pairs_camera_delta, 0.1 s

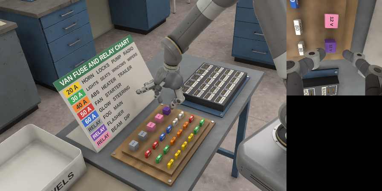R 97 26 1218, -6 75 66, -82 -42 40, 35, tips 0 -30 176, 30 123 159, 0 28 178, -30 123 159. Camera 799, -9 -81 -58

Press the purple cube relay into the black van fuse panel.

position x=+3 y=+18 z=+9 grip=+1 thumb thumb_x=+0 thumb_y=+0 thumb_z=+0 index index_x=+0 index_y=+3 index_z=-3 middle middle_x=+0 middle_y=+0 middle_z=+0 ring ring_x=+0 ring_y=+3 ring_z=-3
